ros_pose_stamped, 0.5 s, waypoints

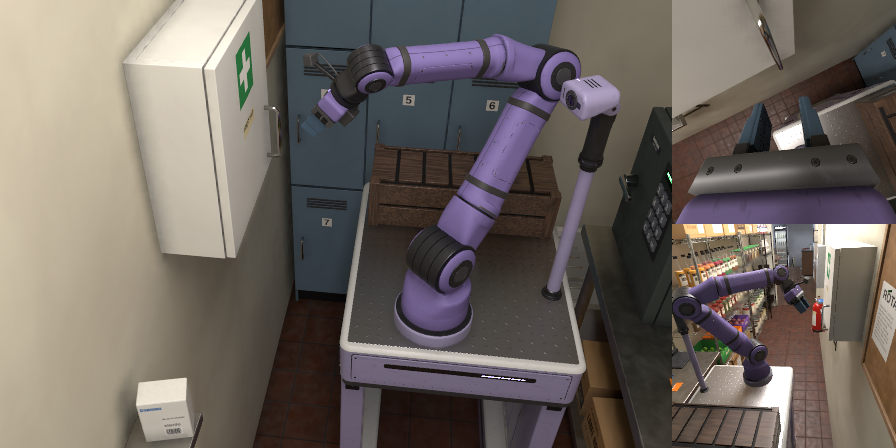R 166 -365 1443, -18 -60 -78, -96 29 0, 37. Camera 1405 -177 2168, -78 -9 -62, -12 99 1
pose: {position: {x: 0.1663, y: -0.3652, z: 1.4428}, orientation: {x: 0.564, y: -0.757, z: 0.197, w: 0.264}}
gripper: {position: 0.0370}

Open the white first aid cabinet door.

pose: {position: {x: 0.1432, y: -0.4518, z: 1.4177}, orientation: {x: 0.550, y: -0.739, z: 0.231, w: 0.313}}
